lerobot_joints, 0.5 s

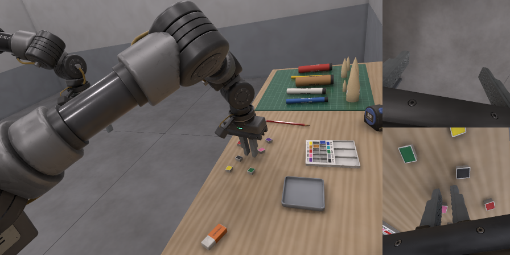R joints -62 138 32 80 -49 21 141, 602 -487 23, 13 -3 -99, 21 98 0, 15. L joints 128 -4 -118 94 -57 36 -171, 489 -6 154, 0 0 -100, 0 100 0, 110. Torso joints 655. Camera -29 -707 474, 75 48 -45, 43 -87 -22
{"right_j1.pos": -62.1, "right_j2.pos": 138.5, "right_j3.pos": 32.1, "right_j4.pos": 79.9, "right_j5.pos": -49.5, "right_j6.pos": 20.7, "right_j7.pos": 140.7, "right_grip.pos": 14, "left_j1.pos": 128.0, "left_j2.pos": -3.7, "left_j3.pos": -117.7, "left_j4.pos": 93.8, "left_j5.pos": -57.1, "left_j6.pos": 36.0, "left_j7.pos": -171.2, "left_grip.pos": 100, "t1.pos": 654.6}

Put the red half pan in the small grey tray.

{"right_j1.pos": -59.5, "right_j2.pos": 137.8, "right_j3.pos": 35.3, "right_j4.pos": 86.9, "right_j5.pos": -41.2, "right_j6.pos": 6.9, "right_j7.pos": 138.3, "right_grip.pos": 27, "left_j1.pos": 128.0, "left_j2.pos": -3.8, "left_j3.pos": -117.7, "left_j4.pos": 93.7, "left_j5.pos": -57.1, "left_j6.pos": 36.0, "left_j7.pos": -171.2, "left_grip.pos": 100, "t1.pos": 654.6}
